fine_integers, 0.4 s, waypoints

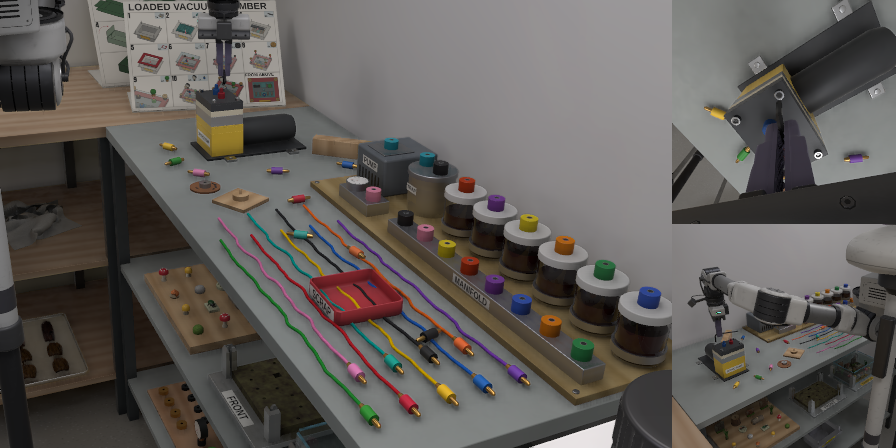R 742 249 179, 0 0 -100, 89 -45 0, 4. Base. Camera -174 -1436 680, 54 73 -41, 82 -58 5
74246,24880,17879,26775,16401,-22,362,0,0,0

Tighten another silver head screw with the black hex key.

74381,25266,16785,27097,15862,-28,19,2,2,0
